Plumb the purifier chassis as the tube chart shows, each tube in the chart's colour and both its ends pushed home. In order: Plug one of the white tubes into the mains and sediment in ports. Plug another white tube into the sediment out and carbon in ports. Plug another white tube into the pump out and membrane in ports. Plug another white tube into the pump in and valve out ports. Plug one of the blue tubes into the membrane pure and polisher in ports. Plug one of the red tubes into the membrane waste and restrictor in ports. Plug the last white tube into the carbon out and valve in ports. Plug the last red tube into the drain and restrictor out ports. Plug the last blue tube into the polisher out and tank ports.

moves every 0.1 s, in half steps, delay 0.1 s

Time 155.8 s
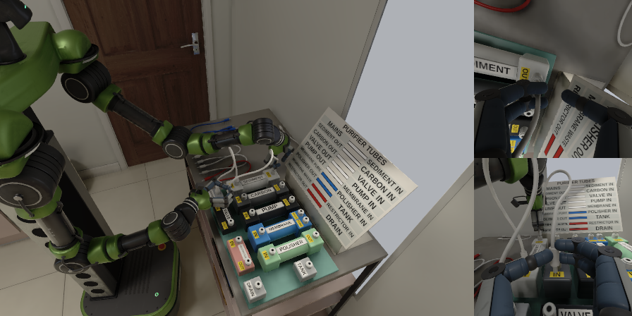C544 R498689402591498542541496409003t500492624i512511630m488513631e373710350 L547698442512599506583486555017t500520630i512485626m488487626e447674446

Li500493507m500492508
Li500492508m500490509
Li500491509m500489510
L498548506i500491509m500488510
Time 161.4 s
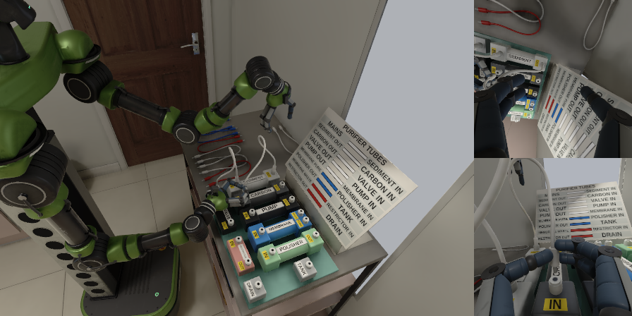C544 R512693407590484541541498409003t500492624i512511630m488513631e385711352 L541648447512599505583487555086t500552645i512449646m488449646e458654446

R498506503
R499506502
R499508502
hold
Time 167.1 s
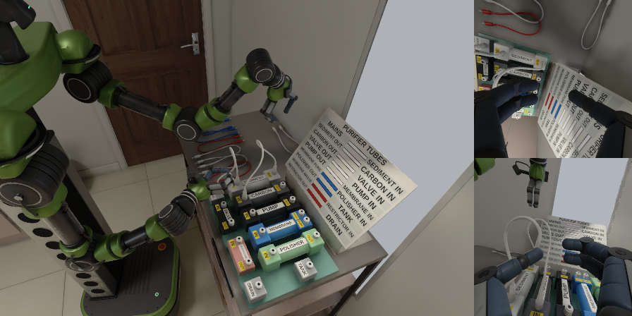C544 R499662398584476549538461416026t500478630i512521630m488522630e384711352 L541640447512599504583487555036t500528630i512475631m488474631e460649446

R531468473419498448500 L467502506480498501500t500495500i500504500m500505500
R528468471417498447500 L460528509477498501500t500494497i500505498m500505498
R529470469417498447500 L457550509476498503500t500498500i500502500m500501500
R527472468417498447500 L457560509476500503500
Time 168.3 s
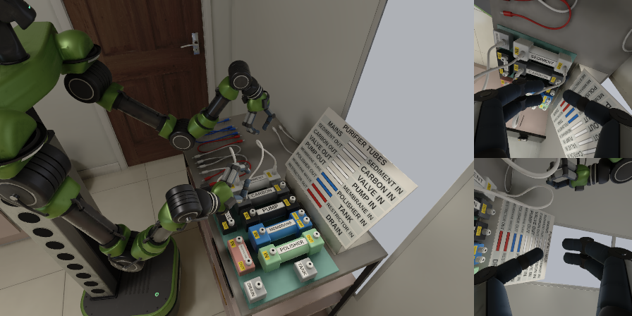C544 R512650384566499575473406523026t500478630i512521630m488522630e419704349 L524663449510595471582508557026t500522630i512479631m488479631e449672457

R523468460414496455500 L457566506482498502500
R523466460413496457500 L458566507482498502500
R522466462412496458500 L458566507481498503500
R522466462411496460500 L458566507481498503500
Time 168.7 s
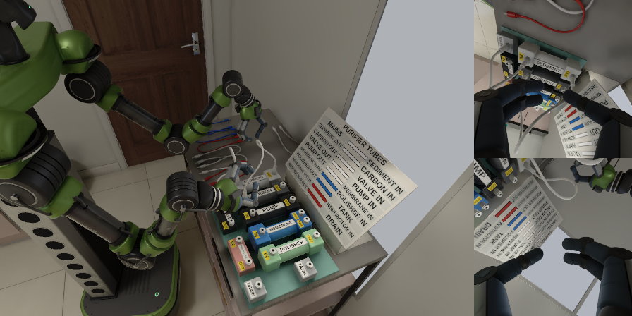C544 R517645376567520572450440563026t500478630i512521630m488522630e430699349 L517674450509592461581516556026t500522630i512479631m488479631e439684462

R522464462411496460500 L458566507482498502500
R520464460410496461500 L457564506482498502500
R519464462410496461500 L459560506484498501500
R519462462409498463500 L462554505484498501500
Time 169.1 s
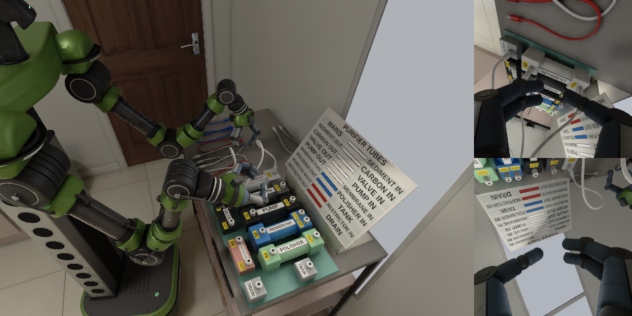C544 R521640370571538559440487579026t500478630i512521630m488522630e436696351 L511685451509587452580522555026t500522630i512479631m488479631e430692464

R518464464409500466500 L466550503484500501500
R518462464409500466500 L469546503487500501500
R518462467408502468500 L471542504487498501500
R518464467408502468500 L473538503489498502500
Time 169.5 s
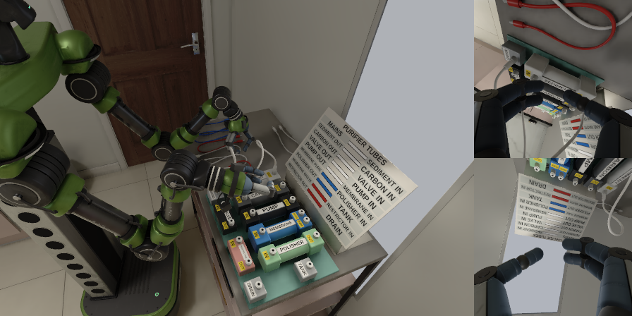C544 R524635364579548538442537573026t500478630i512521630m488522630e438694354 L506692451508584446580527554026t500522630i512479631m488479631e422697466

R516466470413504471500 L476532503490498500500
R514470473421504474500 L479528502492500501500
R510474478432504479500 L482524502494500501500
R508478481442504482500 L484520501494500501500
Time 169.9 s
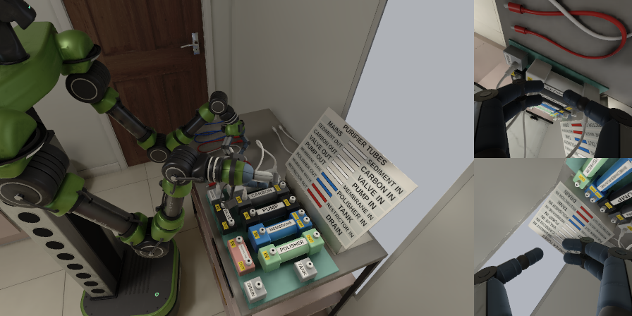C544 R527630359586549515451572549026t500478630i512521630m488522630e437695356 L503697451508581442579530553026t500522630i512479631m488479631e417700467

R506482485456504486500 L487516501
R502486490469504488500 L490512500496498499500
R500490493481502492500
R500494497491502496500
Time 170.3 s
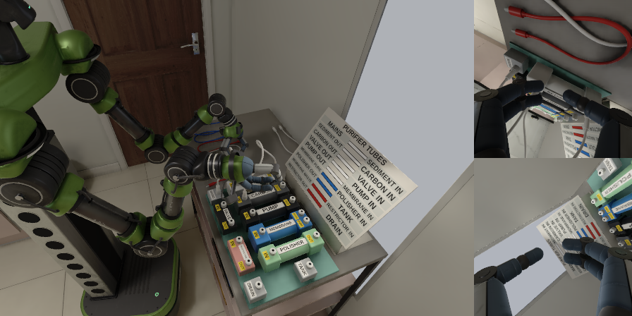C544 R528628357589545504457584533026t500478630i512521630m488522630e435696357 L502699451509580440579531553026t500522630i512479631m488479631e414701467

L497500500500500500500
hold
hold
hold
B501502503
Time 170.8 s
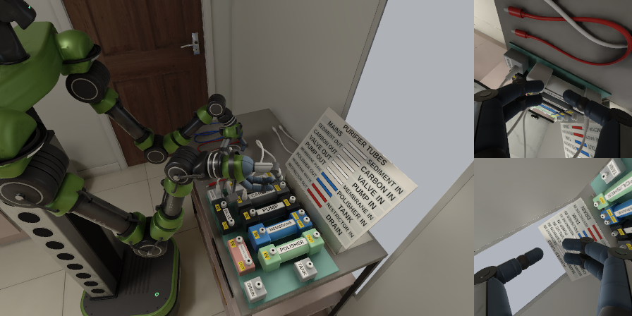C544 R529628357590544502457585532026t500478630i512521630m488522630e435696357 L502700451509580440579531553026t500522630i512479631m488479631e414701467

B502507512
B505515525
B507523539
B509531551
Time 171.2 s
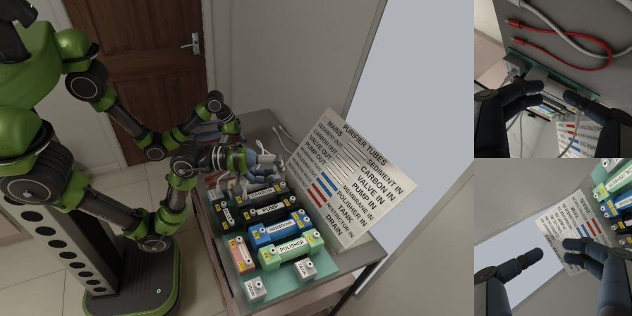C544 R532628373589544509455584530026t500478630i512521630m488522630e439696368 L499699465512580441575531558026t500522630i512479631m488479631e411701476

B510537561
B511541569
B512544574
B512546577
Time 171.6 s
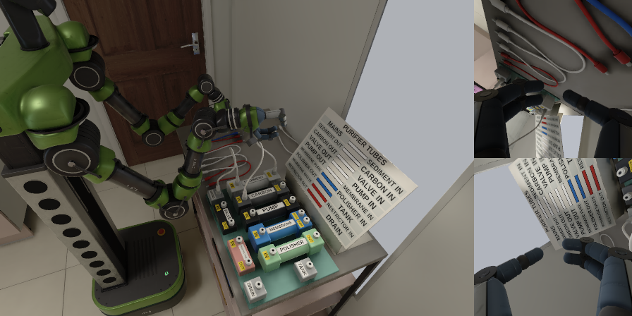C544 R538628418587544523451584521026t500478630i512521630m488522630e445696392 L489700504522580444564531570026t500522630i512479631m488479631e402701495

B512546577
B512544575
B511541570
B510537562
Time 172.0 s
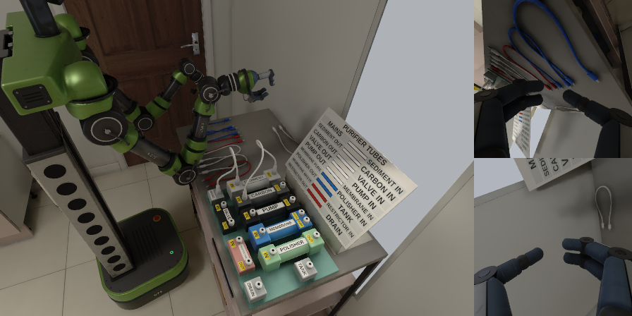C544 R532628478579544542448585510026t500478630i512521630m488522630e448696432 L466700550534580450547531582026t500522630i512479631m488479631e384701522

B509531552
R498498492 B507524541
B505517529
B503509515
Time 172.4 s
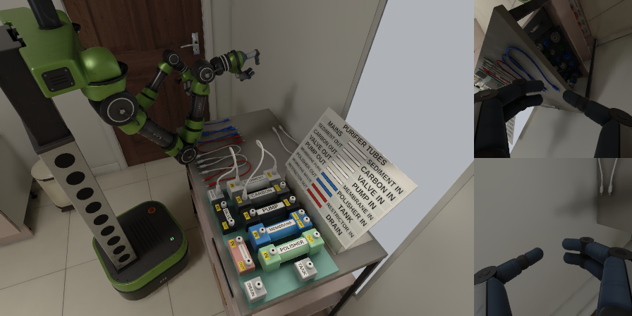C544 R521628517572544553447585502026t500478630i512521630m488522630e444696463 L444700578542579456534532588026t500522630i512479631m488479631e364701540

hold
hold
hold
hold
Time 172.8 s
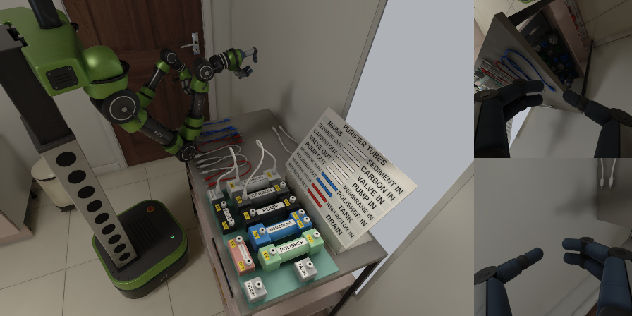C544 R521628517572544554447584502026t500478630i512521630m488522630e444696464 L444699579542580456534531589026t500522630i512479631m488479631e364701541

hold
R503510508497500503500
R514526510493500509500
R528552518486500520500
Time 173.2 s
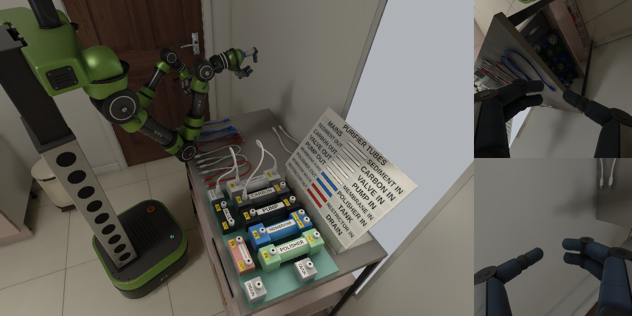C544 R521629519571546553445584500026t500478630i512521630m488522630e444696464 L444700579542580456534531589026t500522630i512479631m488479631e364701541

R539574526480502526500
R551596535472502535500
R558610543470502540500
R561620546467502544500
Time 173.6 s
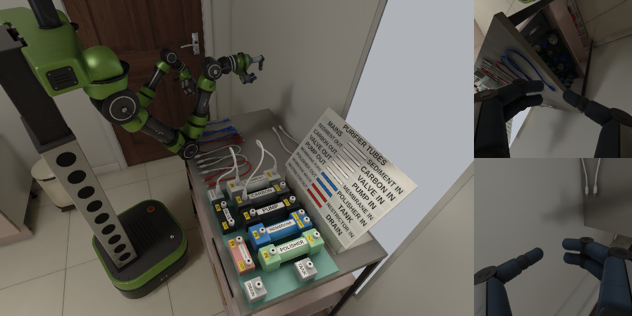C544 R528643523562564546432573491026t500478630i512521630m488522630e447693466 L444700579542580456534531589026t500522630i512479631m488479631e364701541

R563626545466500546500
R563628545464500547500
R562628544464500547500
R560630542464500547500
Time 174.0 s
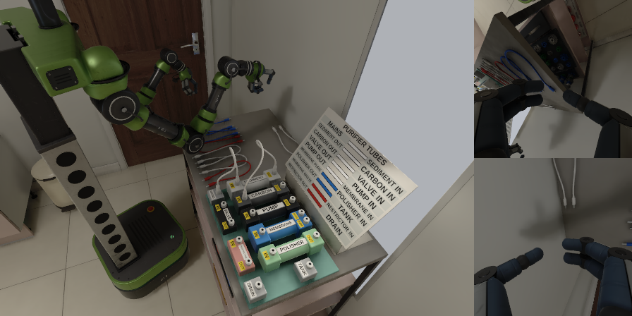C544 R538664531543585531416551479026t500478630i512521630m488522630e453687471 L444700579542580456534531589026t500522630i512479631m488479631e364701541

R557632541464500549500
R555632540466500548500
R551632535466500546500
R542624529469500543500
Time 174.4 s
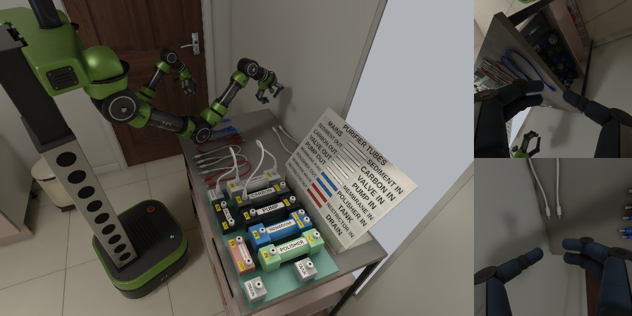C544 R547685537519597513407522472026t500478630i512521630m488522630e462677476 L444700579542580456534531589026t500522630i512479631m488479631e363701541

R533616522472500535500
R520602514482500526500
R509588507
R503568501
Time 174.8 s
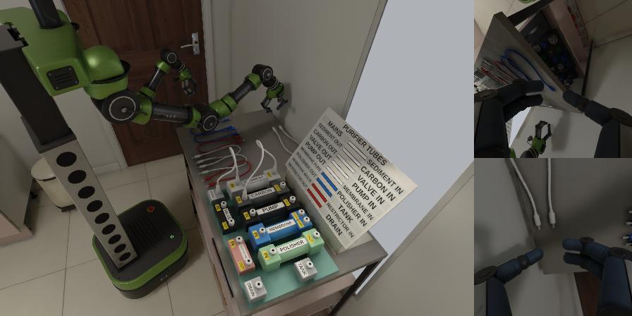C544 R551703540502600501405502470026t500478630i512521630m488522630e467667480 L444700579542580456534531589026t500522630i512479631m488479631e363701541

R500548500
R499530498
hold
hold
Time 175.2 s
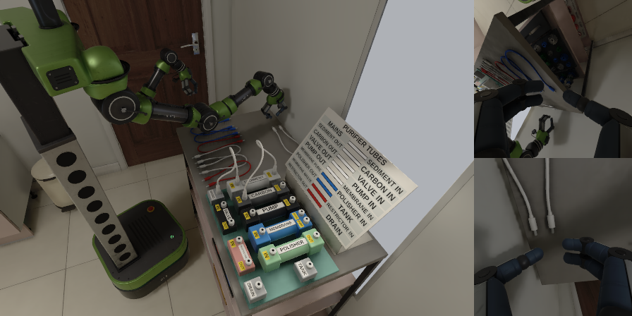C544 R551709540502600501405502470026t500478630i512521630m488522630e467668480 L444700579542580456534531589026t500522630i512479631m488479631e363701541

R497500499
hold
hold
R501510491500498500500t500502499i500499500m500499500
R504524482t500508496i500495498m500495498
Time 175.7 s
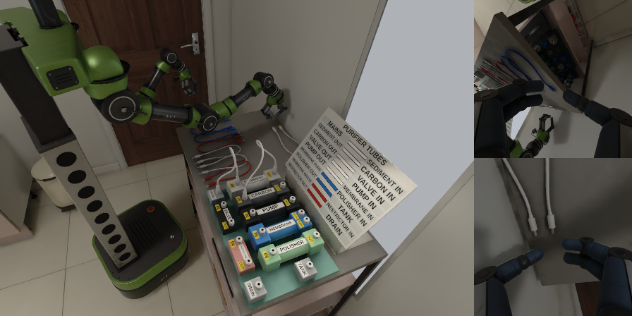C544 R551709540502600501405502470026t500478629i512521630m488521630e467668480 L444700579542580456534531589026t500522630i512479631m488479631e363701541

R508544469500494500500t500503499i500499500m500498500
R511558460500492500500t500507497i500495498m500494498
R512564462500492500500t500497502i500501501m500500501
R509562467500494500500m500501501
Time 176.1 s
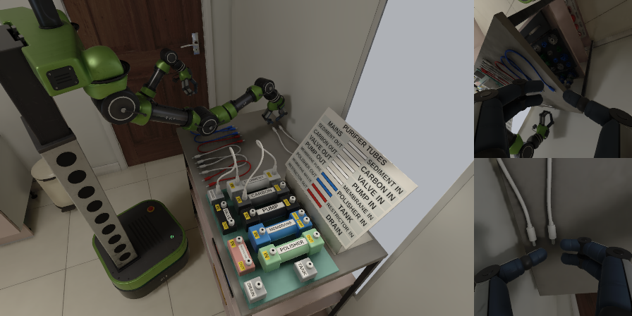C544 R553717535502600501406502467016t500484627i512517629m488517629e467672476 L444700579542580456534531589026t500522630i512479631m488479631e363701541

R505554479
R502544489i500501501
R500532494
R499526496
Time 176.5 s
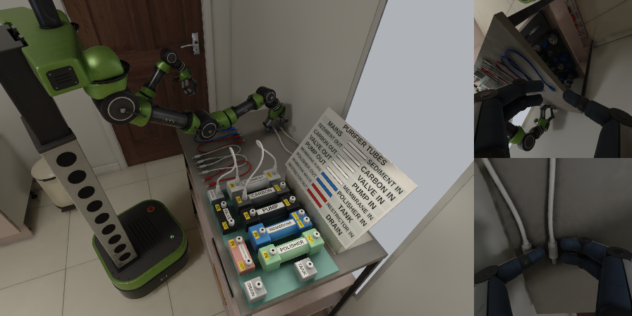C544 R554725532501600500406501465022t500480629i512519631m488519630e467673475 L444700579542580456534531589026t500522630i512479631m488479631e363701541

R497516497
hold
hold
hold
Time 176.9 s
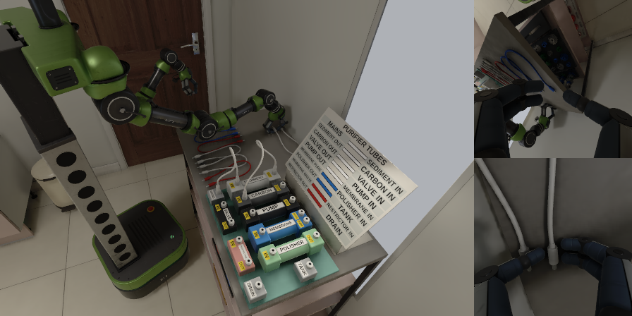C544 R554727532502600501406502465022t500480629i512519631m488519630e466674474 L444700579542580456534531589026t500522630i512479631m488479631e363701541

R497504499t500504501i500495500m500495500 L503500497
L506498494
Rt500504501i500495500m500495500 L511498490
Rt500504500i500495500m500495500 L517498488
Rt500505500i500495500m500495500 L522498484
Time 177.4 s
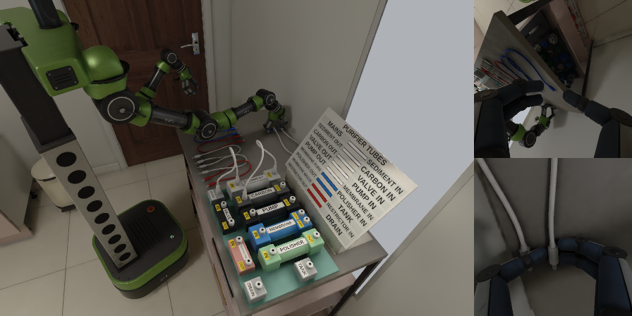C544 R554727533502600501406502465013t500484629i512514631m488514630e467673475 L445700578542580456534531589026t500522630i512479631m488479631e364701541

Rt500500501i500495500m500499500 L527498482
R495502498t500503498i500498498m500497498 L531498478
R495498498t500510493i500493495m500492495 L536500475
R497482499t500517488i500488492m500487492 L540498471500502500500
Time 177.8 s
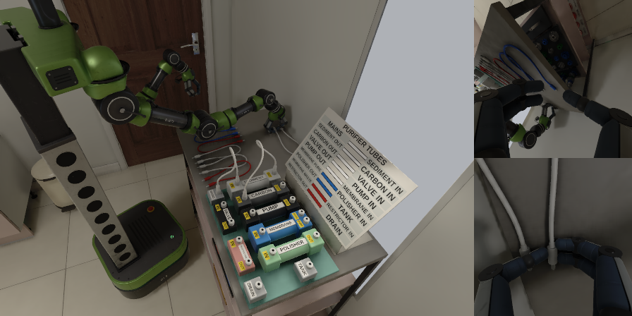C544 R554727532502600501406502465009t500486629i512511631m488512630e467674475 L449700576542580456534531589026t500522630i512479631m488479631e366701540

R497458499t500518488i500486492m500486492 L545498467
R497420499t500513492i500489494m500488494 L549498465
R497390499t500510495i500490495m500490495 L550498463
R495362498510506503500 L554498462
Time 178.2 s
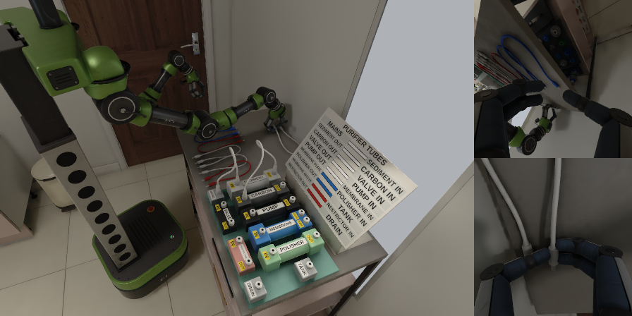C544 R554723532502600501406502465006t500489626i512511630m488512630e467673475 L455700572541580456534531589026t500522630i512479631m488479631e369700539

R495346498520514510500t500510494m500489494 L554498462498500501500
R493340498534522518500 L554498462
R489342500542528523500t500512492i500488493m500488493 L554498460
R486344503547530526500t500514490i500487492m500486492 L554498462
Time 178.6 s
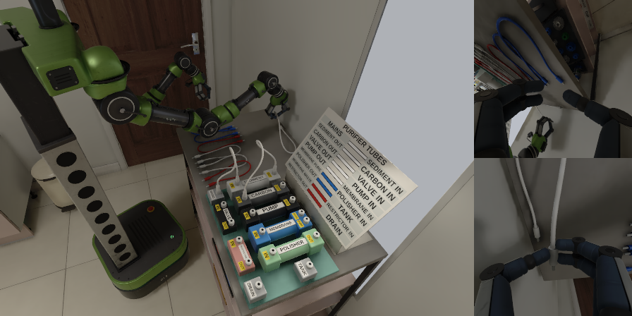C544 R553698533497599512404501473006t500488627i512511630m488512630e471669474 L465700565541580455534532588026t500522630i512479631m488479631e375697538

R481346507548530527500t500516489i500485491m500485491 L554498460
R476346511549530529500 L554498460
R471348513549528531500t500515490 L552496462
R464350517550528533500 L550498463
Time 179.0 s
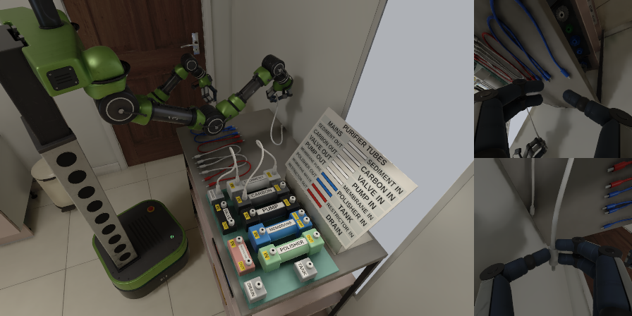C544 R551677534489593535401493486005t500489626i512511630m488512630e475665472 L473699560540580455534532588026t500522630i512479631m488479631e379696536

R456354520549526536500 L547498464
R447358523548524538500 L545498467
R440362523548522538500 L542498468
R433364526546520541500 L539496471501500497500
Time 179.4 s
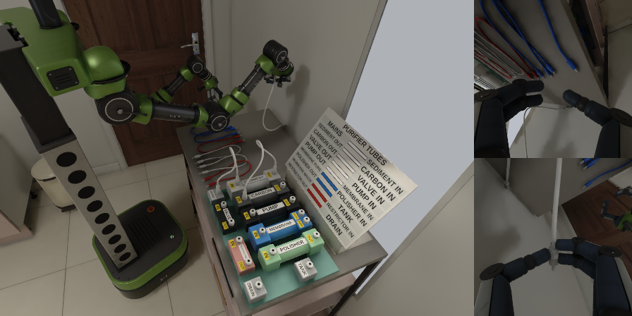C544 R545654538480577561403477497005t500489626i512511630m488512630e479660471 L481700554540580455534532588026t500522630i512479631m488479631e384693534

R429366527545520541500 L535498473
R423370529544518546500 L531498474
R421374528545518548500 L530498477
R420386526543516548500 L526496478
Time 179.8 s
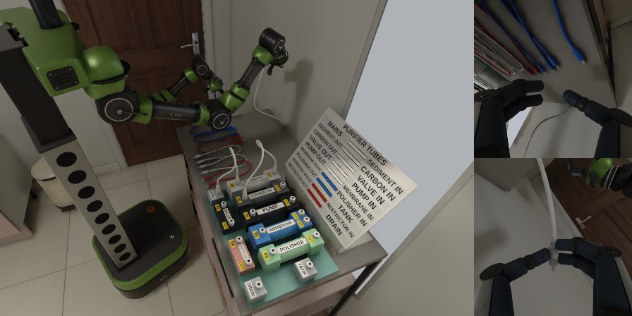C544 R533630543473551582411454500005t500489626i512511630m488512630e481657470 L488699549541580455535532588026t500522630i512479631m488479631e388691532

R425408522538514548500 L525498480
R440454517529510540500 L519498483
R459502510521506529500 L518498485
R477536506 L514498486
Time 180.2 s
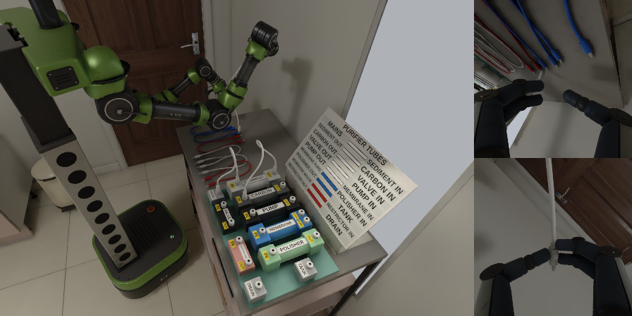C544 R523617547471527592425434495005t500489626i512511630m488512630e480660470 L492699546541580455535532588026t500522630i512479631m488479631e390689531

R490550501 L513498489
R494548500t500512493i500488493m500487493 L510498492
R496540499t500510494i500490494m500489494 L506498494
R496526501
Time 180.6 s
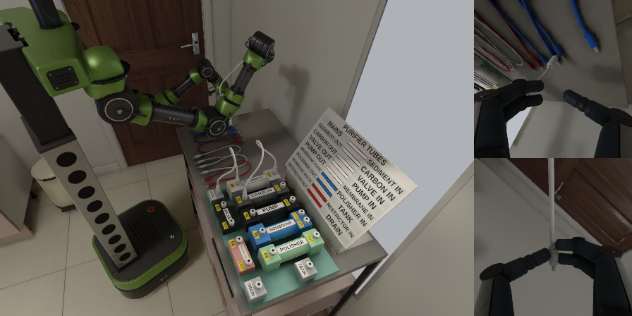C544 R521624547470522593428431493006t500489626i512511630m488512630e477666468 L495699544541580455535532588026t500522630i512479631m488479631e392688531

R496514501
hold
hold
hold
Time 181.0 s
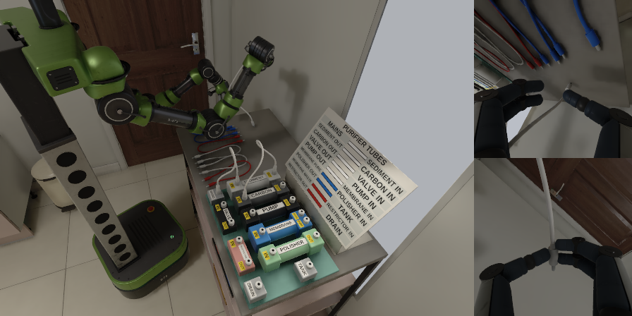C544 R521626548470522593428431493006t500488627i512511630m488512630e476667468 L495699544541580455535532588026t500522630i512479631m488479631e392688531

hold
hold
hold
hold
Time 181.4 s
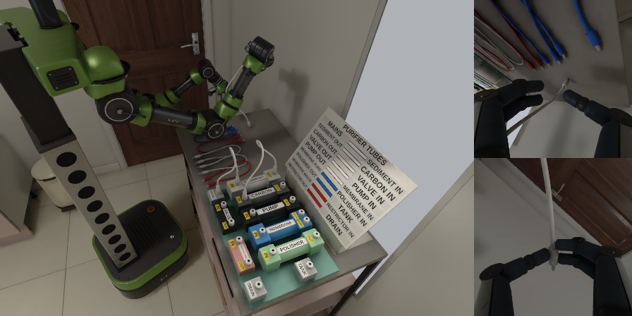C544 R521626548470522593428431493006t500488627i512511630m488512630e476667468 L495699544541580455535532588026t500522630i512479631m488479631e392688531

hold
hold
L508510499501506496500
L522522496502512489500
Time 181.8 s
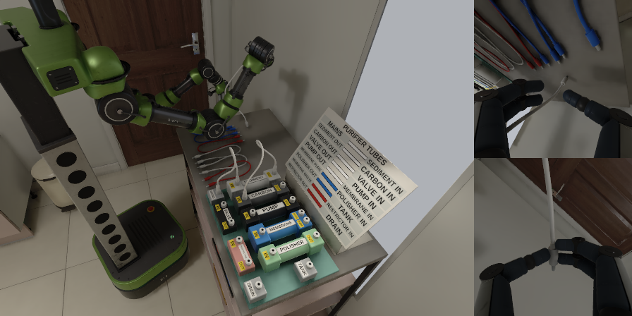C544 R521626548470522593428431493006t500488627i512511630m488512630e476667468 L495699544541579455535532588026t500522630i512479631m488479631e392688531

L537538495503522480500
L547550496507530472500
L552554496507538466500
L554556496508540463500
